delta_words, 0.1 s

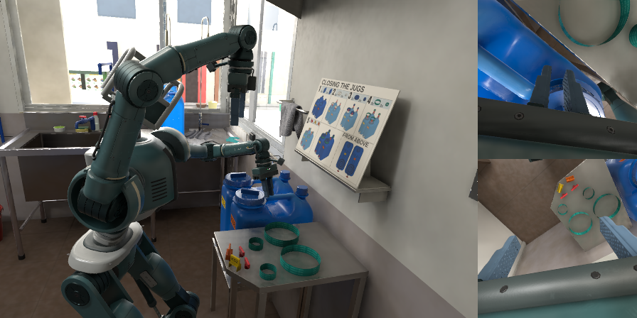R 6 166 864, 0 100 0, 14 0 99, 110. L 160 555 1208, 23 94 -24, -74 1 -67, 18. Base. Camera 1482, 2 32 95, 100 -6 0

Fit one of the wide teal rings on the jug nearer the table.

R right 0 tipaway 0 L left 10 down 11 near 61 tipaway 7 cw 11 tipleft 5
